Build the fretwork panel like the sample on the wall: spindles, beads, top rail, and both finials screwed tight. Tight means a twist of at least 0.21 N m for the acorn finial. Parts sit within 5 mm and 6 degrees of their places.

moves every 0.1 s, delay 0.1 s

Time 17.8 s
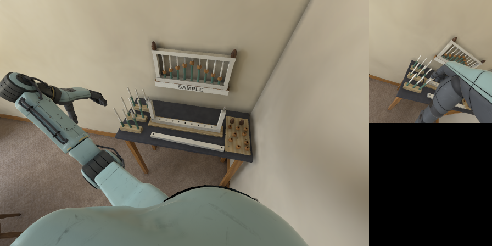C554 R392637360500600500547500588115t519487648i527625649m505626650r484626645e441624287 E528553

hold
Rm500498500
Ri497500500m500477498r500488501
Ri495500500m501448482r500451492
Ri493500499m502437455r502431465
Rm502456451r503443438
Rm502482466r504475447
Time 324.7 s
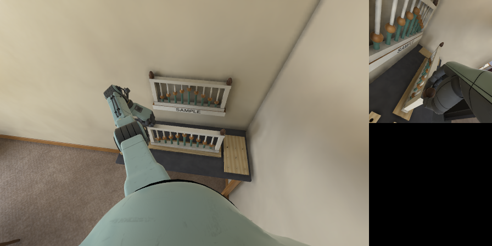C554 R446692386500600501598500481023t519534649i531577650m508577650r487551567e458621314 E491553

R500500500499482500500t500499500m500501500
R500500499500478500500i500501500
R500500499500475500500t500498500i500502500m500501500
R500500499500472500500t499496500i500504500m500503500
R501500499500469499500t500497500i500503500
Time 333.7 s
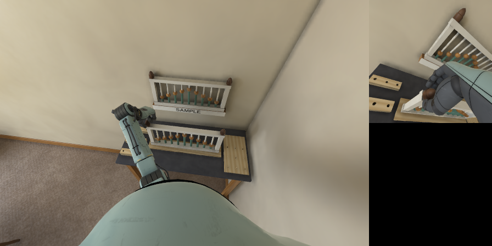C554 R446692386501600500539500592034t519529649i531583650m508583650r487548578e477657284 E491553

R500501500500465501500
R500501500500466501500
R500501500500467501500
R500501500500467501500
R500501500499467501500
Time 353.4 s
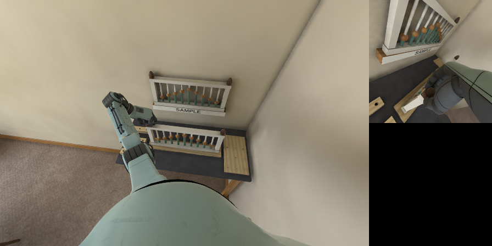C554 R447693385500600500598500519021t518535648i532575650m508576650r487551568e463638302 E491553

R501498500500501500500
R501498500500506500500
R501499500500510500500
R501499500500512500500
R501498499500512500500
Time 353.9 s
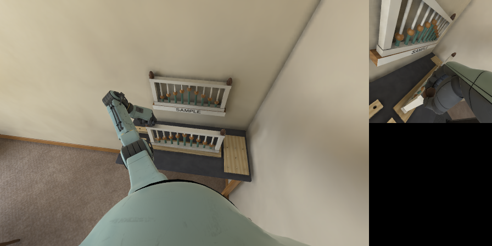C554 R447693386500600500600500509021t518535648i532575650m508576650r487551568e461635304 E491553

hold
R501498499500503500500
hold
hold
R501498499499505500500
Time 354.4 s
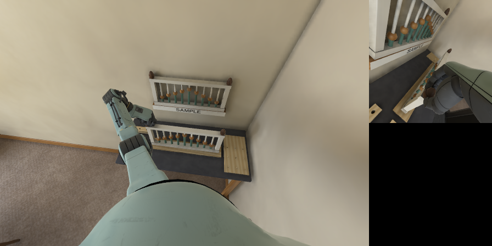C554 R447693385500600500600500500021t518535648i532575650m508576650r487551568e460631307 E491553

R501498499500511500500
R501498499500513500500t507531489i497485495
R501499499500512501500
R501498499500507501500
R500498499499503500500
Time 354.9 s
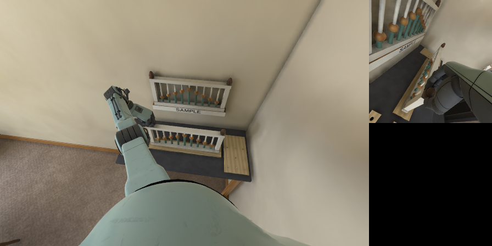C554 R447693385500600501598500482021t517535648i532574650m508576650r487551568e458623312 E491553

Rt509531489
hold
Rt507524492i497489496m499489495
Rt502508498i499496499m500496499
Rt500499500i500501500m500501500
hold
Ri500501500
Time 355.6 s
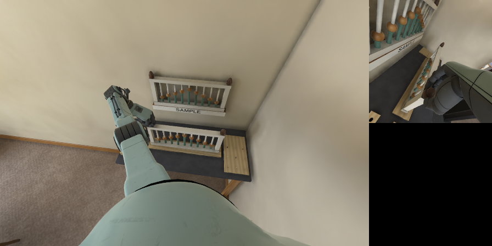C554 R447693385500600500598500481024t517533648i532575650m508577650r487551568e458620314 E491553

Rt500500499m500501500
Rt500498500i500502500m500503500
Rt501495500i499507500m500506500r500499503
Rt502496500i499507499m500504499r500498507
Rt502499500i499504499r500497508
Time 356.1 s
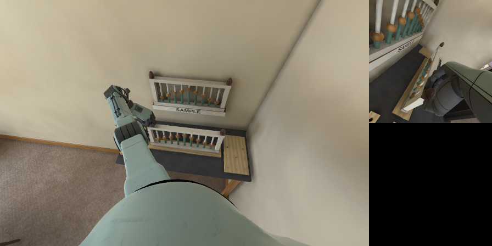C554 R446693385500600500598500480034t518529648i532581650m509582650r487551570e458620314 E491553

Ri499500500r500499507
Rr500499505
Rr500500503
hold
hold
R500500500500491500500
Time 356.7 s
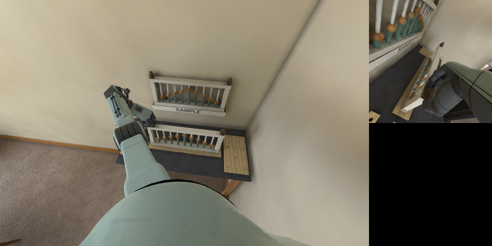C554 R446693385500600500598500480035t519529648i531583650m509583649r487548579e458620314 E491553

R500500500500483500500t501504500i500498500m500499500r500500499
R501501499500481500500t500500501i500499500r500500501
R500500500501480500500t500502500i500499500r500500501
R500500500501477500500t500499500i500501500
R500500499500472500500
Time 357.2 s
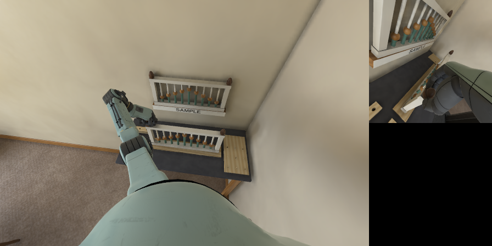C554 R446693386500600500600500508032t519530649i531581650m508582649r487548580e461634305 E491553

R501501499500468500500
R501501500501465500500
R501500500501463500500
R500500499500465500500
R500500500500471500500
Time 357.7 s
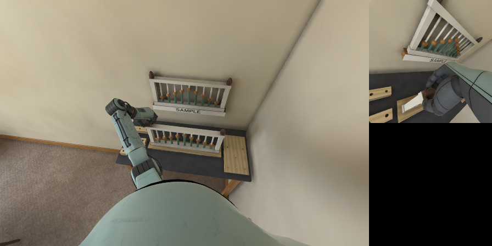C554 R447693386500600500576500565033t519530649i531582650m508582649r487548580e470651290 E491553

R500500500501482500500
R500501500501493500500
hold
hold
R500500500499501500500i500499500
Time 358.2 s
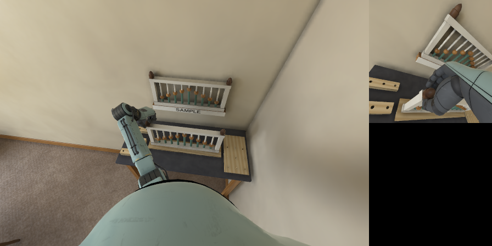C554 R446693386500600501553499585033t519530649i531582650m508582649r487548580e475656285 E491553

R501500500499502500500t500504500i500496500m500497500
Rt500505500i500495500m500496500
R500500500i500495500m500496500
Rt500499500i500495500m500496501
R500500500500501500500i500500499m500496501
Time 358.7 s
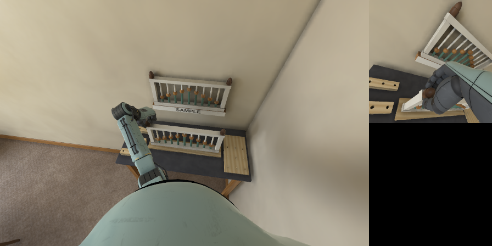C554 R447693385500600500555500584027t519533649i531578650m508579649r487548580e475656285 E491553

R500500500500502500500t501507498i499497499m500498499r500500499
R499500500500504500500t502521495i499492498m499494497r500500497
R499499500501508500500t503531490i498486496m499489494r500500496
R500499500501512500500t504531489i498485495m499487494r500500496
R501499501500513500500t504531489i498484495m499486494r500500497
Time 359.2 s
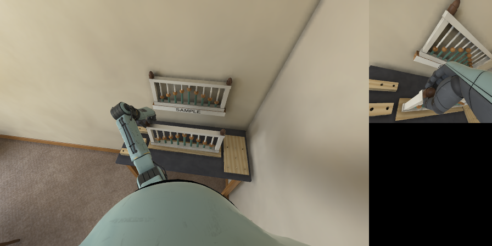C554 R446693385500600500561500580023t519535648i531576650m508577650r487549577e474655286 E491553

R501499501500513500500t506530490m499485494r500500497
R501498500500514500500r500500497
R501498500500514500500t509531489r500501497
R501498500500514500500r500501497
R501498500500514500500
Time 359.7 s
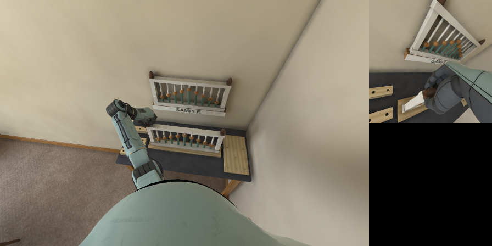C554 R446693385500600500579500562020t515536648i532574650m507576649r487549572e470651291 E491553

R501498500500514500500t511530489i496486495r500501497
R501498500500514500500
R501498500500512500500
R502498500499509500500t514530489i496486495r500502499
hold
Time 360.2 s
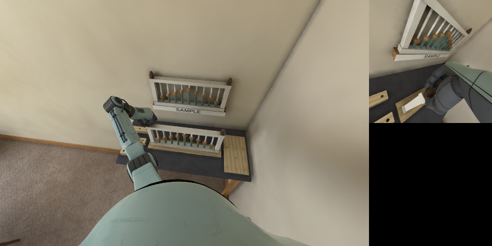C554 R446693385500600501591500541020t513536648i532574650m507577649r487550568e466645296 E491553

R502498499500502500500
Rt515530489m500485493
hold
R502498499500502500500t516531489i496485495
R501498499500506500500
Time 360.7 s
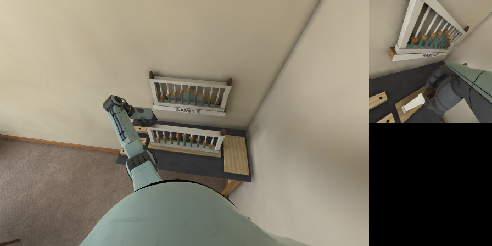C554 R446693385500600500593500538020t514536648i532574650m508576649r487552567e465644297 E491553

R501498499500511500500
R501498499499514500500
R502498499499513500500t516531488
R502498499500508501500
hold
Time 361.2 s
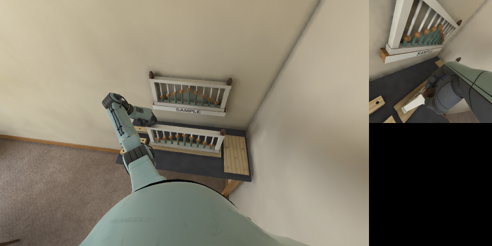C554 R446693385501600500598499522020t515536648i532573650m508576649r487552568e463639301 E491553

Rt518532488
R501498498499502500500
hold
hold
R502498498500507501500
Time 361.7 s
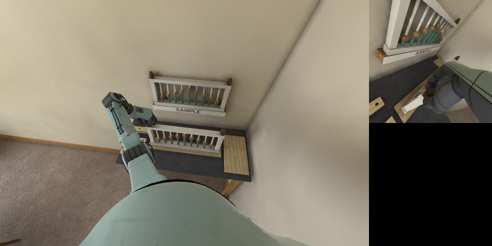C554 R446693385500600500598500520020t520536648i532573649m508577649r487552567e462638302 E491553

R501498498500512500500
R501498498500514500500
R502498497499513500500t510531488
R501497496499508500500t497523491m499484493
Rt487513495i498492496m500488495
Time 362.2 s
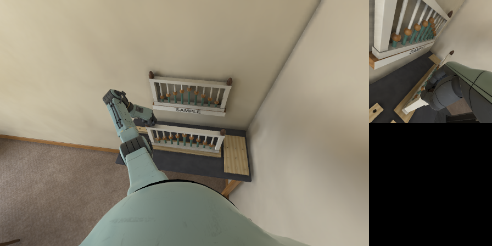C554 R447693386501600500600499502001t537552643i530568648m508575648r487552568e460631306 E491553

R496497494t487509497i499490496m500488495
Rt488510497
R494499494t491509497i499490497
Rt490501500i499495498m500493497r500498502
R495499494t488484505i500506501m500502500r500497508
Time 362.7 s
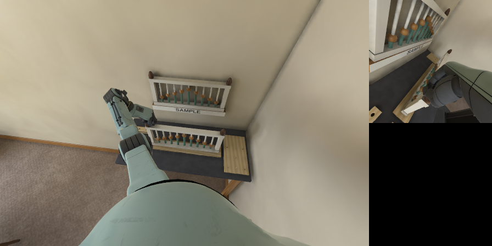C554 R447693386501600500600499499000t536558642i530569648m508573649r487552568e460630307 E491553

Rt487473507i501513501m500509501r500499508
R495499494t486470507i501513501m500510501r500498508
Rt485467507r500499505
Rt484479501m500502500
Rt492496500
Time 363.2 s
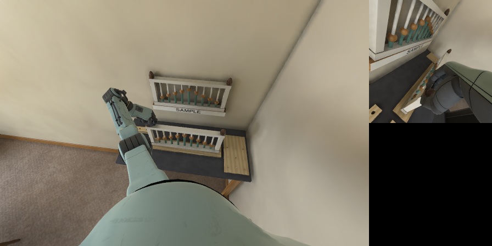C554 R447692386500600500600500499035t524529649i531582650m508583650r487548578e460630308 E491553

R502501501t498505499r500500501
R502501501t502508500
hold
Rt502503500
hold
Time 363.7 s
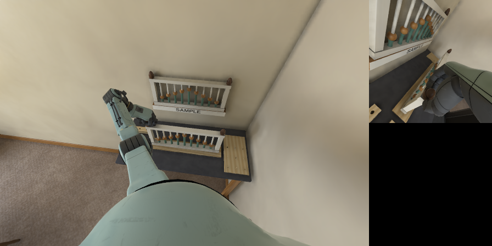C554 R447693385500600500600500500036t519528649i531583650m508583650r487549580e460631307 E491553

R499500500
hold
R500500500500494501500t500501500i500501500
R500500500500482500500t500505499i500499500m500498499r500500498
R500500499500474500500t500501500i500500501m500499500r499500500
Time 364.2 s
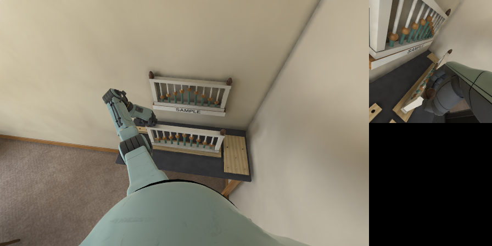C554 R447693385500600500600500504034t520530649i531583650m508583650r487549580e461632306 E491553

R500499499500472500500t500502500i500500501r499500500
R501500500501468500500t500498500i500499500r500500501
R500501500501464500500
R501501500500464500500
R501500500500466500500
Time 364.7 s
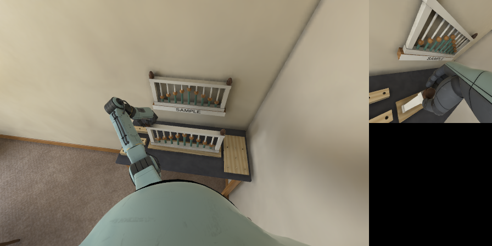C554 R446693385500600500581500558032t520531648i531582650m508582650r486548580e469649292 E491553

R500500500501473500500
R500500500501487500500
R500500500500497500500
hold
hold
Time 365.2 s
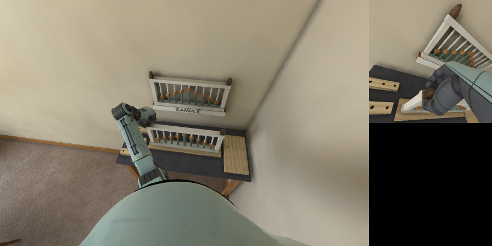C554 R446692386501600500553499585033t520530648i531582650m508582650r486549580e475656285 E491553

R500500500500501501500t500502500i500497500m500498500
R501500500500502501500t500504500i500495500m500495500
R501500500500502500500i500495500
Rt500500501i500495500m500495500
Rt500499500i500499500m500495500
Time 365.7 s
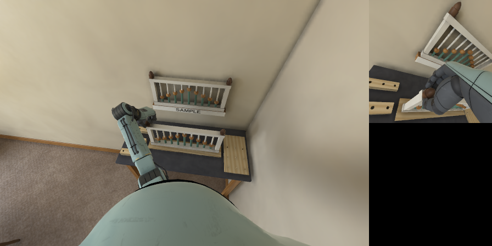C554 R447693386500600500555500584027t520532649i531578650m508578650r486549580e475656285 E491553

Rt500506499i499497499m500498499
R499500499500502500500t501519495i499492498m499494497r500500497
R499500499500504500500t503528491i498487496m499489495r500500496
R500500500500508500500
R500499500500512500500t503527491i498485495m500487494r500500497
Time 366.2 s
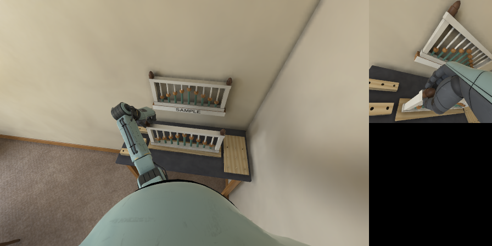C554 R446693385500600500558500582023t519535648i531577650m508576650r486549577e474656286 E491553

R500499500500513500500t505529490i498483495m500485494r500500497
R501499500500513500500t506530490r500500497
R500499500500514500500r500501497
R500499500499514500500t509530489i496486495r500501497
R501499500499514500500
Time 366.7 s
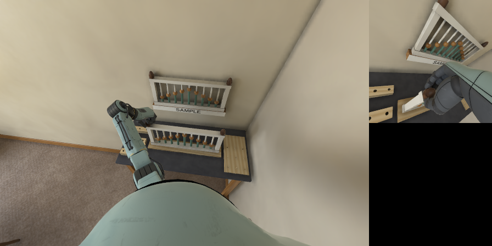C554 R446693385500600501575500566021t515535648i532575650m509577650r486549572e471652290 E491553

R501499500500514499500t512530490m498484493r500501497
R501499499500514499500
R501499499500514500500t515530490i497486495m498483493r500501498
R501498499500512500500
R500498500500509500500t517530489i497485494m500485493r500501499
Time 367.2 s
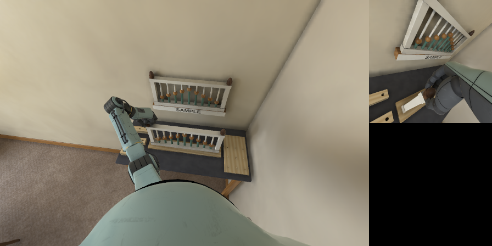C554 R447693385500600500589500545020t512536647i531575650m507576650r486551568e466646295 E491553

hold
hold
Rt518529490i496483494
hold
R500498501500502500500t519529490
R500498501500507500500
